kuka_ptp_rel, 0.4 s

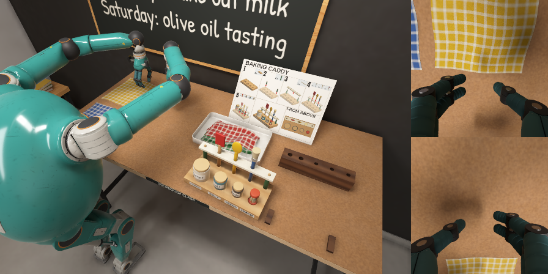R joints 107 41 -73 63 91 -91 -137, 619 -112 105, 0 0 -100, -100 -4 0, 44, tips 0 -31 146, 12 30 147, -12 30 147. L joints 109 38 -74 62 -88 91 49, 616 85 110, 0 0 -100, 100 3 0, 43, tips 0 31 146, 12 -29 147, -12 -30 147. Torso joints 419. Base. Camera -196 -756 828, 61 35 -71, 50 -87 0

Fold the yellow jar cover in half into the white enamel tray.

R: PTP_REL {A1 0.02, A2 -0.05, A3 -0.01, A4 -0.03, A5 -0.01, A6 -0.01, A7 0.02}
R: GRIP(44.1)
L: PTP_REL {A1 -0.02, A2 0.05, A3 0.01, A4 0.04, A5 0.01, A6 -0.01, A7 -0.01}
L: GRIP(43.3)
SET_base({forward 0.0, left 17.7, turn_left 0.00})
